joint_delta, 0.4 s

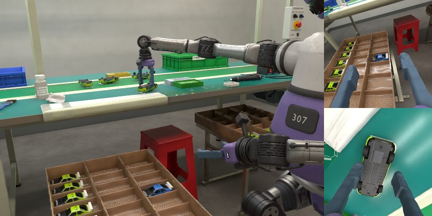R joints 101 78 -93 46 -94 97 -61, 393 -765 800, 0 0 -100, 49 -87 0, 56. L joints 71 37 -90 96 137 -26 110, 501 -14 730, 9 -93 -35, -100 -9 0, 78. Torso joints 19. Camera 963 601 1074, -42 -87 -27, -90 44 -2

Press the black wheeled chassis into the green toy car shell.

R512513507536492516523500
